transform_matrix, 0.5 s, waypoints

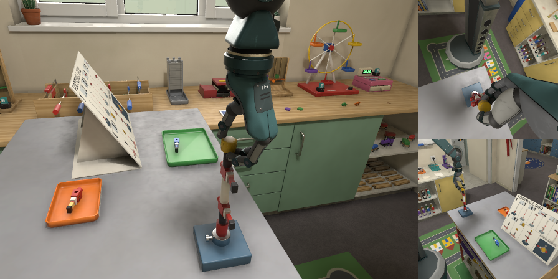R 208 524 1054, 57 20 -80, -75 -27 -60, 24, tips 14 25 124, 24 64 125, 6 65 125. Base. Camera -160 721 1282, 81 -35 -47, -37 -93 4
matrix: 0.334 -0.753 0.567 0.208 -0.943 -0.269 0.198 0.524 0.003 -0.600 -0.800 1.054; gripper: 0.024; thumb: 0.014 0.025 0.124; index: 0.024 0.064 0.125; middle: 0.006 0.065 0.125
base: 0.000 0.000 0.000

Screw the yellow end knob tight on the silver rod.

matrix: -0.704 -0.569 0.425 0.208 -0.710 0.560 -0.426 0.528 0.004 -0.602 -0.798 1.054; gripper: 0.009; thumb: 0.016 0.038 0.121; index: 0.023 0.057 0.123; middle: 0.006 0.059 0.123
